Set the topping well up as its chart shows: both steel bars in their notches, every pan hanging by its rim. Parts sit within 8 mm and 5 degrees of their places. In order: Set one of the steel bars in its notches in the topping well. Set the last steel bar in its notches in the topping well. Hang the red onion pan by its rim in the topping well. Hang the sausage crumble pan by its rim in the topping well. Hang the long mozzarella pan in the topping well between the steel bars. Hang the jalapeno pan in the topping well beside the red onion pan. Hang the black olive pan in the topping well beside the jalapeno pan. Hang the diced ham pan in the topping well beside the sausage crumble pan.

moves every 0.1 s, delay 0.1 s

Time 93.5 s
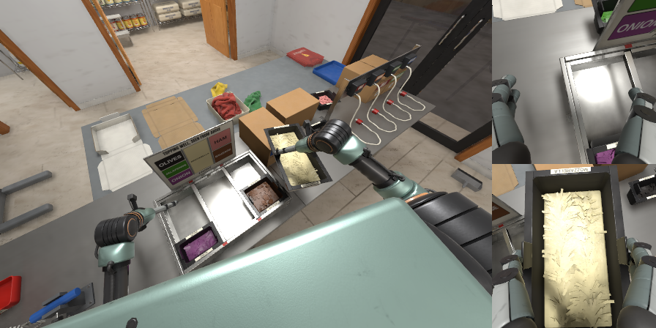C556 R548633355488586550597500522126t500418641i512581641m488583640e611603273 L404665303483584551595499532126t500589636i512412637m488412638e431629196

R499497497
R498498497
hold
hold
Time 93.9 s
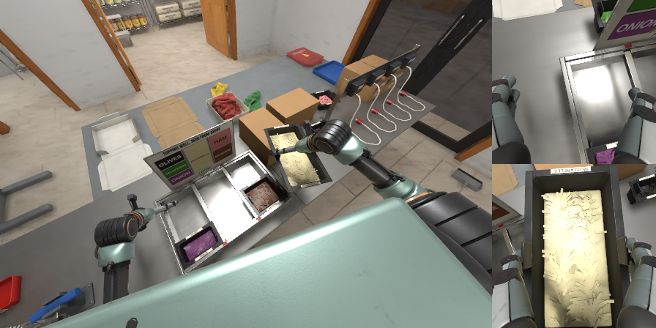C556 R548634354488586550597500522126t500418641i512581641m488583640e611604273 L404665303483584551595499532126t500589636i512412637m488412638e432629196

hold
B500503499
B500511495
B501523488
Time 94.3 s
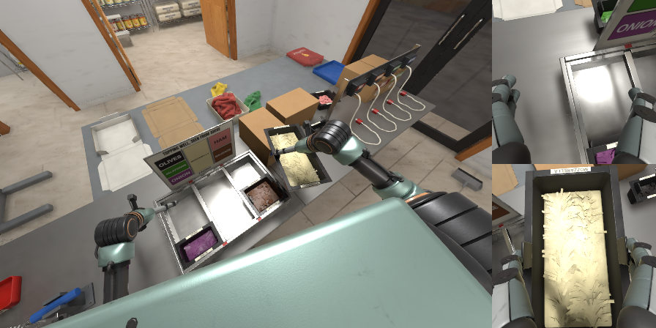C556 R547634354488586550597501522126t500418641i512581641m488583640e610604273 L403665302483584551595500532126t500589636i512412637m488412638e431629196

B502536482
B503546478
B504554474
B504561470
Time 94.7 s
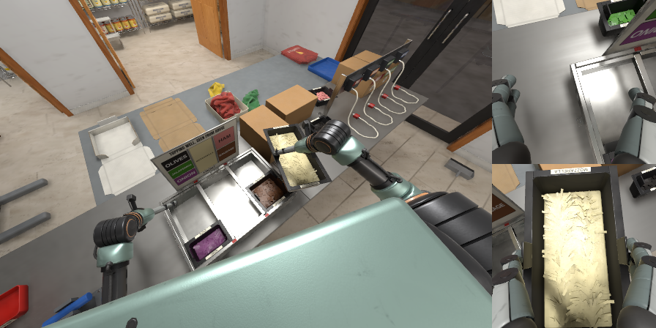C556 R547633354488585551597500522126t500418641i512581641m488583640e609605273 L403665303483584551595499532126t500589636i512412637m488412638e430629196

B505566468
B505565468
B505564468
B504559470
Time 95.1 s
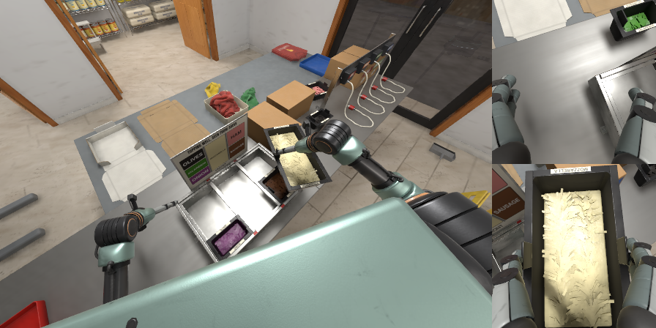C556 R548634355488586551597500522126t500418641i512581641m488583640e612604273 L404665303483584551595499532126t500589636i512412637m488412638e432630197

B504554473
B503546477
B502535483
B501525487
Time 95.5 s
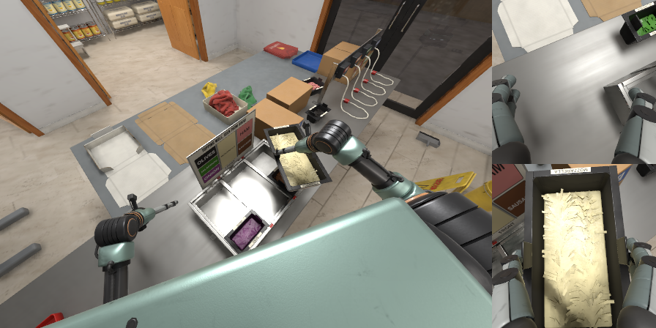C556 R548633355489586551598500522126t500418641i512581641m488583640e614604274 L404665303484584551595499532126t500589636i512412637m488412638e435630197

B500511494
hold
hold
hold
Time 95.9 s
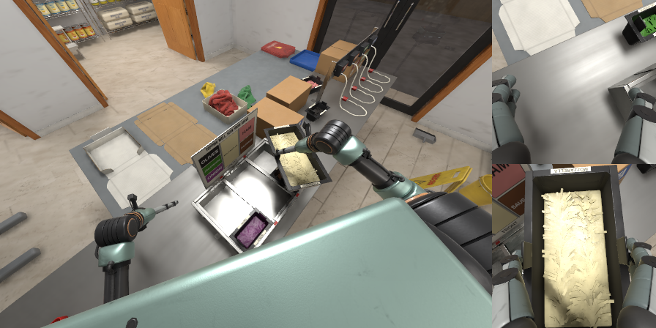C556 R548634354488586550598500522126t500418641i512581641m488583640e611603273 L404665303483584551595499532126t500589636i512412637m488412638e432630196

hold
hold
R490501494500497500500
R484507491500493500500
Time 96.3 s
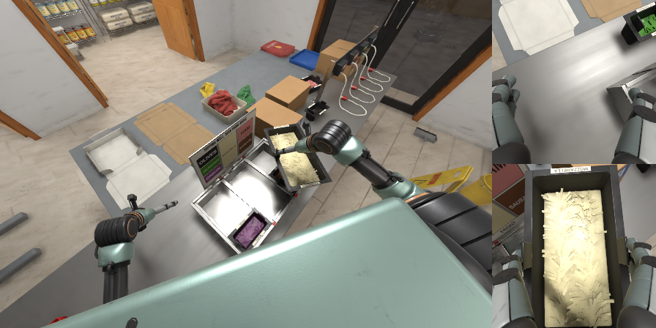C556 R547634354487586550597500524126t500418641i512581641m488583640e610605272 L404665303483584551595499532126t500589636i512412637m488412638e432629196

R477515488501488500500
R470521485501485500500
R464525483500483500500
R463524482500483500500
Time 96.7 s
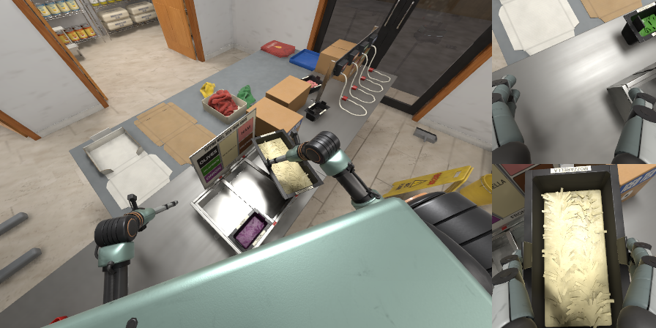C556 R532645348476585546589500546126t500418641i512581641m488583640e592622262 L403665303483584551595499532126t500589636i512412637m488412638e431629196

R462524482501483500500
R463524483501483500500
R465523483500483500500
R467522484500484500500
